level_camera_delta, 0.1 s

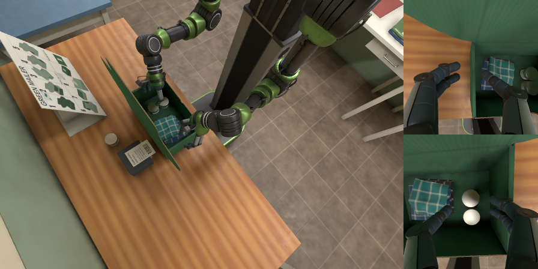R -137 797 451, -22 96 -18, -62 0 78, 69, tips 0 -44 146, 12 43 147, -12 43 147. L 20 740 232, -45 85 -27, -53 -1 85, 38, tips 0 28 146, 12 -27 147, -12 -27 147. Base. Camera 934, 11 94 32, 99 -12 0

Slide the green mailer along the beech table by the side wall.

R497467505495496506503t500498500i500502500m500502500 L494516509504495492501t500500500i500500500m500500500 B500500500
